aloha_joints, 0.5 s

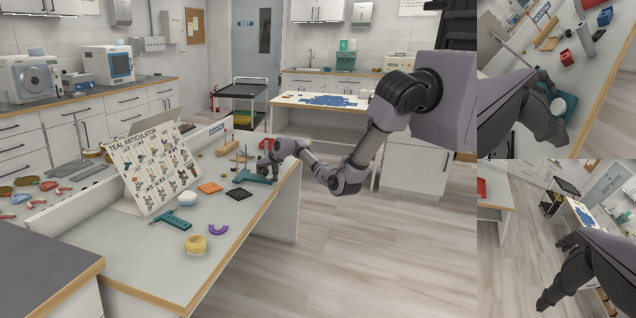R joints 51 53 89 53 -104 -1, 535 -572 419, 0 0 -100, 100 0 0, 96, tips 15 -12 123, 26 105 124, 5 106 125, -16 106 122, -40 102 103. L joints 16 7 84 -3 -64 16, 576 348 16, 0 1 -100, -97 -26 0, 29, tips 16 -17 109, 24 -77 109, 5 -43 71, -11 -41 63, -27 -38 57. Torso joints 733. Base. Camera -628 944 650, 87 -33 -37, -35 -94 0
[0.284, 0.121, 1.463, -0.054, -1.122, 0.272, 0.30, 0.016, -0.017, 0.109, 0.024, -0.077, 0.109, 0.005, -0.043, 0.071, -0.011, -0.041, 0.063, -0.027, -0.038, 0.057, 0.890, 0.921, 1.558, 0.919, -1.807, -0.010, 1.00, 0.015, -0.012, 0.123, 0.026, 0.105, 0.124, 0.005, 0.106, 0.125, -0.016, 0.106, 0.122, -0.040, 0.102, 0.103, 0.733, 0.000, 0.000, 0.000]

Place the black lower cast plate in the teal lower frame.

[0.296, 0.128, 1.546, -0.044, -1.216, 0.265, 0.28, 0.016, -0.017, 0.108, 0.024, -0.074, 0.110, 0.005, -0.044, 0.074, -0.011, -0.040, 0.066, -0.027, -0.038, 0.059, 0.890, 0.921, 1.558, 0.919, -1.808, -0.010, 1.00, 0.015, -0.012, 0.123, 0.026, 0.105, 0.124, 0.005, 0.106, 0.125, -0.016, 0.106, 0.122, -0.040, 0.102, 0.103, 0.733, 0.000, 0.000, 0.000]
